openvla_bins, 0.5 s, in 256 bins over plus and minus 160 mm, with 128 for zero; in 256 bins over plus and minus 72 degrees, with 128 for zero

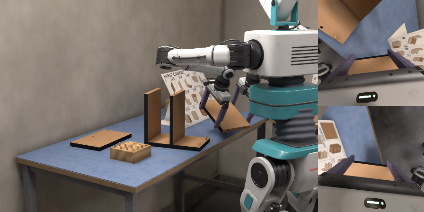R 398 29 2306, -20 78 59, 42 61 -67, 128. L 237 47 2219, -24 78 58, -42 -62 66, 128. Base. Camera 605, 0 -98 -21

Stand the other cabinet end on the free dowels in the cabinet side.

128 128 128 128 128 128 254 128 128 128 128 128 128 255 49 116 158
